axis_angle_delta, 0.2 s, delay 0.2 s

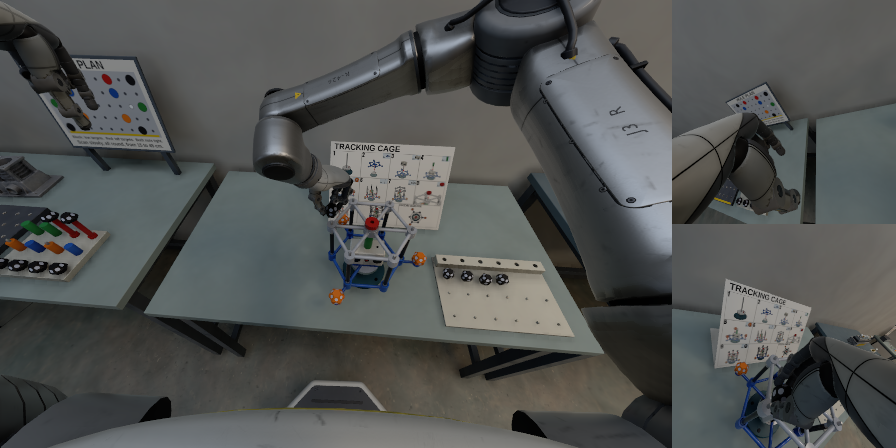R 538 33 1067, 0 0 -100, 64 -77 0, 22, tips 15 30 134, 26 65 135, 6 72 135, -11 47 60. L 503 419 1311, 0 0 -100, -87 -49 0, 35, tips 13 -16 134, 16 -87 136, 7 -47 80, -11 -43 71. Base. Camera 133 6 1485, 64 2 -77, 3 -100 0

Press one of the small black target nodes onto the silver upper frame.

right position: 0.0 -0.1 -1.2; rotation: 0.75 -0.66 0.10 0.4; gripper: 0.8; thumb: -0.3 0.9 -0.3; index: -0.1 -0.3 -0.1; middle: 0.1 -0.6 -0.2; ring: 0.0 -0.1 0.0
left position: 0.0 -0.1 0.0; gripper: 3.5; thumb: 0.0 0.0 0.0; index: 0.0 0.0 0.0; middle: 0.0 0.0 0.0; ring: 0.0 0.0 0.0
base: 0.0 0.0 0.0
